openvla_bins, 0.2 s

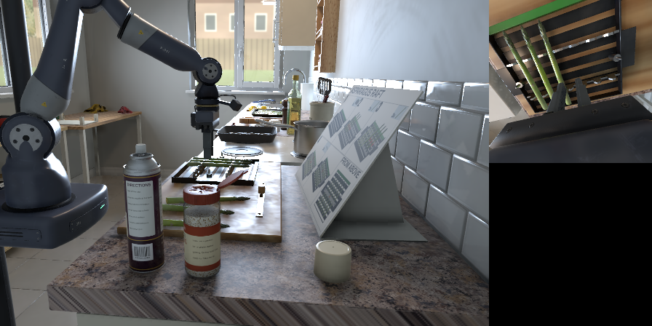R -101 -28 1022, 0 97 23, -8 23 -97, 22. Base. Camera 285, 1 -97 -23

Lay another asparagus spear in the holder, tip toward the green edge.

127 134 88 128 120 126 50 128 128 128
